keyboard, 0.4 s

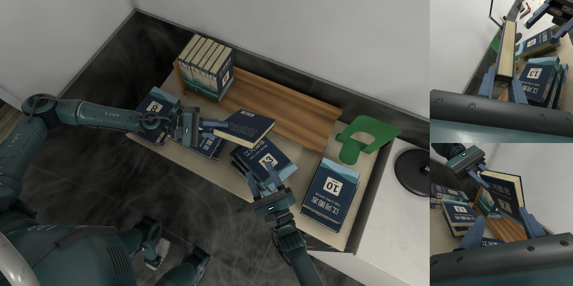R 80 708 199, -37 -10 93, 72 -66 22, 62. L -19 677 321, 99 16 -4, -15 79 -59, 23. Base. Camera 1695, -6 92 38, 100 7 0

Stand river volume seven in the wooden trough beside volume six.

R> a14 f6 w17 k2 e7 j23 L> d2 r6 w44 k15 q19 l1 x23
